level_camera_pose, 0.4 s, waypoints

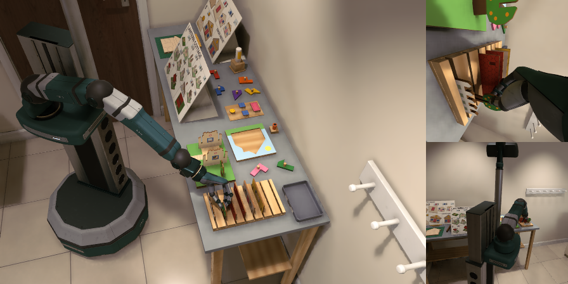R 53 1213 729, 25 66 -71, 94 0 34, 0, tips 15 41 124, 21 54 125, 5 54 125. Base. Camera 2072, 1 76 65, 100 -1 0
R513803432525566429594500534000t500500500i500500500m500500500 B500500500

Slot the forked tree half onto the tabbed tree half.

R510787434t505533482i498477488m500488493
